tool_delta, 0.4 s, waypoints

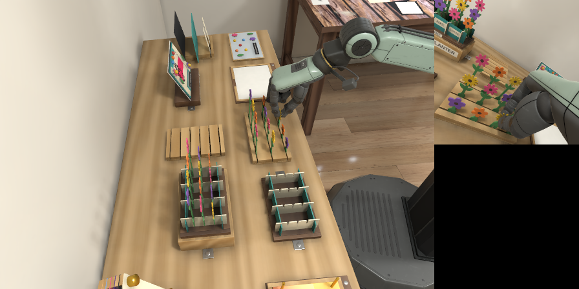R 144 583 621, -12 99 1, -98 -12 14, 0, tips 19 49 148, 22 64 150, 8 53 84, -13 48 75. Base. Camera 658, -4 75 66, 100 6 0

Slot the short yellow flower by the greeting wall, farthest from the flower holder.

R527504432500500500500t501514495i502487495m500500494r500501496 B500500500
